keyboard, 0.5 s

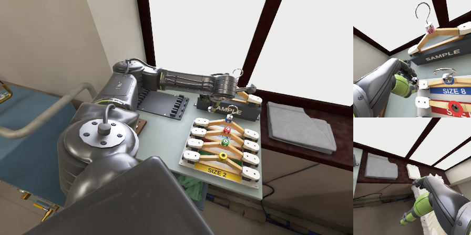R 517 241 153, 0 100 0, 81 0 59, 96, tips 15 -12 123, 21 106 124, 4 106 125, -13 107 122, -28 104 102. L 150 483 494, 0 100 3, 10 3 -99, 18, tips 16 -28 124, 23 -62 126, 6 -60 125, -10 -43 56, -22 -42 51. Base. Head 54 48. Camera 640, 0 74 67, 100 0 0

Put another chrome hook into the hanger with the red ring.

L> d56 f1 s68 q31 j1 x16
